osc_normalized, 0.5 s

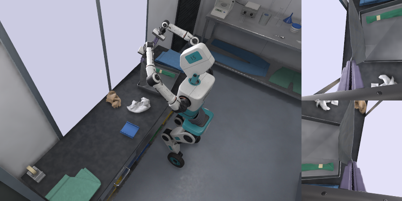R 634 -197 362, 28 30 -91, 94 11 33, 2. L 583 37 366, 38 -17 -91, -90 -28 -33, 3. Base. Camera -290 1231 1639, 33 -53 -78, -81 -58 6

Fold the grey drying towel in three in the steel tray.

[-0.073, -0.019, -0.134, -0.028, -0.005, 0.007, 0.98, -0.076, -0.018, -0.133, 0.028, 0.007, 0.001, 0.91, 0.000, 0.000, 0.000]
